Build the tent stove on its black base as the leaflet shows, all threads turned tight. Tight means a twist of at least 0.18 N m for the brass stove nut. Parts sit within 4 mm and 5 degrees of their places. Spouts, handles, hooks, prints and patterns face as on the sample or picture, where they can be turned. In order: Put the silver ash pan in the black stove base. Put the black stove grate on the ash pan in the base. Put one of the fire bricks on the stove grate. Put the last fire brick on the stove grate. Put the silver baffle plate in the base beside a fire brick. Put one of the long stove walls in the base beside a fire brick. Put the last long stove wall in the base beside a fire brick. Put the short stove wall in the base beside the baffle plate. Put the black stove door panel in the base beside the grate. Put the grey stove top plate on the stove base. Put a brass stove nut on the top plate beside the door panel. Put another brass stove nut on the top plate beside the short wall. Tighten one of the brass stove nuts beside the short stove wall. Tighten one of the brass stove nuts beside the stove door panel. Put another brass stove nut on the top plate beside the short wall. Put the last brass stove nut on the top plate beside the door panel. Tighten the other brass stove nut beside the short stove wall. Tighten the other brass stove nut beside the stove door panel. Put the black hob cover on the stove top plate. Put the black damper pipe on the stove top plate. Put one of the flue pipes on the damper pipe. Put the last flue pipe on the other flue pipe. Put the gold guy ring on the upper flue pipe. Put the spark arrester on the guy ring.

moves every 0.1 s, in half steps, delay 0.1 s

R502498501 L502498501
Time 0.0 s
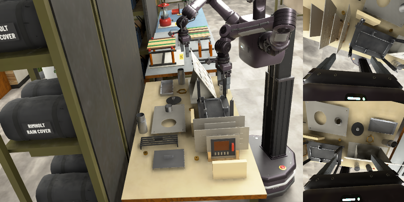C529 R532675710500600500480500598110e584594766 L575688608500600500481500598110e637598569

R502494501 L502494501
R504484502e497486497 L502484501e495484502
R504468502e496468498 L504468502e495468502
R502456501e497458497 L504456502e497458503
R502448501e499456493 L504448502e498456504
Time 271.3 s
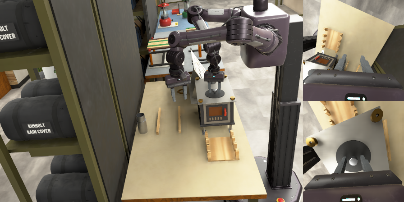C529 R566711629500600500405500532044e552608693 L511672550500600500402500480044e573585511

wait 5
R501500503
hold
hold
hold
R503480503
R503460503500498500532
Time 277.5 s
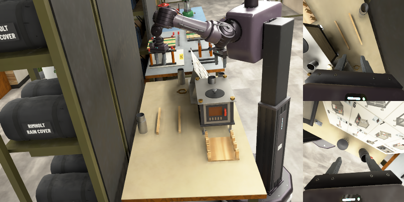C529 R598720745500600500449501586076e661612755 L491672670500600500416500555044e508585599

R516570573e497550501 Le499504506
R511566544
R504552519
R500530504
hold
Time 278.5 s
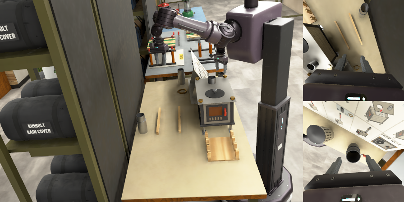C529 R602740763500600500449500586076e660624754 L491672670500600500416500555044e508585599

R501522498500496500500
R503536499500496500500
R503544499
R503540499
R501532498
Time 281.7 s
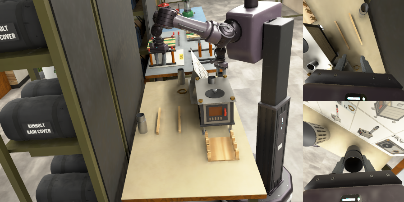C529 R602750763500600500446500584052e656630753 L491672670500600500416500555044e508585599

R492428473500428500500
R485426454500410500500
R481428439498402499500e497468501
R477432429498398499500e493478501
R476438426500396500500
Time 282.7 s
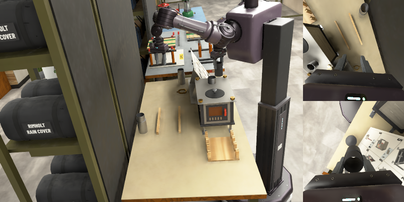C529 R591716732500600501424500436052e651609754 L491672670500600500416500555044e508585599

R474446421499398502500
R474446421499398502500
R476446421500398500500
R474446421500398500500
R474448421498396499500e443452462
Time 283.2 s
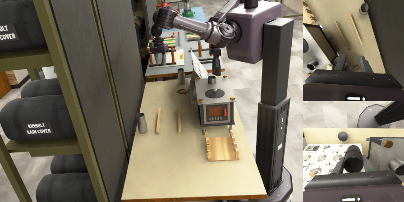C529 R584703712500600500503500400052e636597748 L491672670500600500416500555044e508585599

R475448419498396499500e445450456
R474446421500398500500e450454454
R476448421500398500500e455458449
R475452419499398502500e457458444
R474460416499398502500
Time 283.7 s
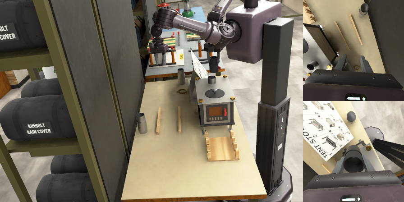C529 R575687687500600500591500458052e621584735 L491672670500600500416500555044e508585599

R475474419498400499500
R482502437498416499500
R487524459500434500500
R497522483500462500500
hold
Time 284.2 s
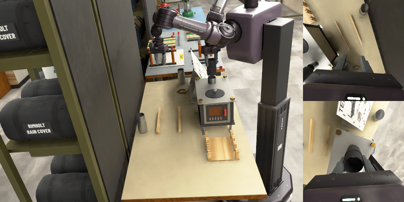C529 R569684668501600500591499541052e609578720 L491672670500600500416500555044e508585600

hold
hold
hold
hold
R503504499
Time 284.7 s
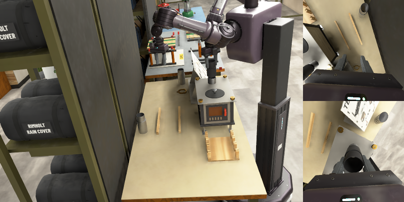C529 R569685668500600500589500545052e609578719 L491672670500600500416500555044e508585600

R503508499
R504514500
R504518500
R503520499499502502500
R503518499
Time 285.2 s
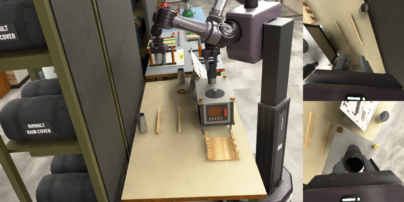C529 R569688668501600500589500545052e607580719 L491672670500600500416500555044e508585600

R504512500
hold
hold
hold
R503516499
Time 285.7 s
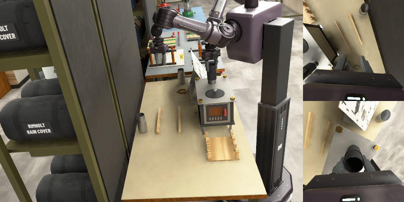C529 R569691668500600500590500544052e606582719 L491672670500600500416500555044e508585600

R503530499
R503532499
R503528499
R503526499
R503524499
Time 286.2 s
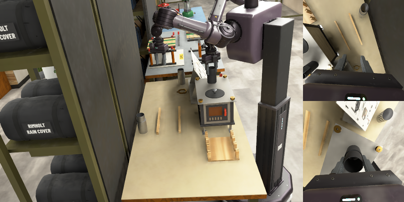C529 R569697668500600500590500544052e604585719 L491672670500600500416500555044e508585600

R503516499
hold
R503506499
R503500499
hold
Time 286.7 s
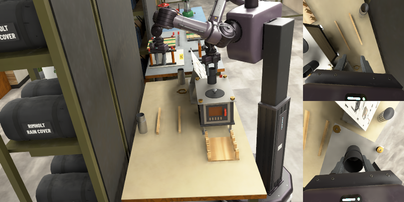C529 R569698668500600500590500544052e603586719 L491672670500600500416500555044e508585600

R503498499
hold
hold
R503500499500498500518
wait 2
R503498499500500500500
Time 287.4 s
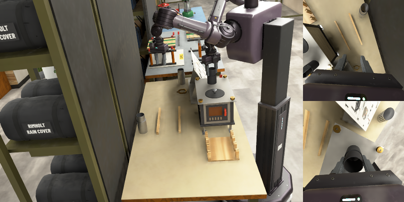C529 R569698668500600500589500545059e603586719 L491672670500600500416500555044e508585600

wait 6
R504500500
hold
hold
R502500501
hold
R503496499 L501500498500498500532
R504474500 L490514487500492500500
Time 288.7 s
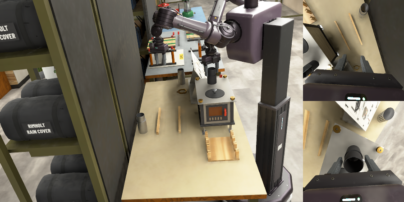C529 R569698668500600500589500545070e603586719 L491672670500600500416500555044e508585600

R504448502 L477530472500484500500
R503428508503508503500 L463546460500474500500
R506416520504518506500 L450558450499466502500
R512414551503530512500 L444566443499464502500
R520420583505540518500e594456548 L443568442502462501500e487554470
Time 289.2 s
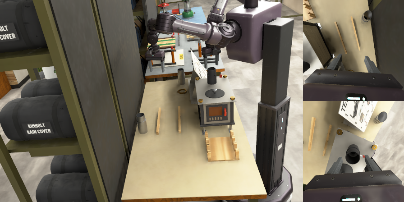C529 R569683670497600501592502539070e611578721 L482682662500600500407501538076e505591595

R524432605505544518500 L441570441500460500500e488562473
R526442610504542519500 L442570439499462502500e491558481
R526450614503542519500 L442570439499462502500e493554486
R524452613502542521500 L440568438501460503500e494550493
R523454615500542520500 L442572439501460503500e496542500
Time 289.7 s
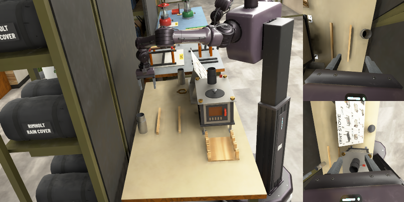C529 R575665698481598509598519500070e642571736 L465702645501600500400501501076e503607587

R525454616499542522500 L445574445502462501500e494548513
R527454617498542523500 L452578455500464500500
R527454617497542523500 L464580462499466502500
R527454617496540524500 L479568478501472503500
R525454616495540526500 L493552490501480503500
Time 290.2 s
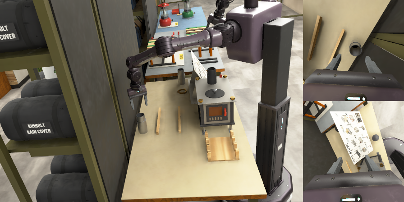C529 R581652731466593517584538461070e674579743 L450725631501600500406501465076e502619590

R526454614492540527500 L501526498499490502500
R528454615490538526500e558540493 L502506501
R528452615490536526500e548534491
R526452614490536528500e536532492
R525454612488536527500
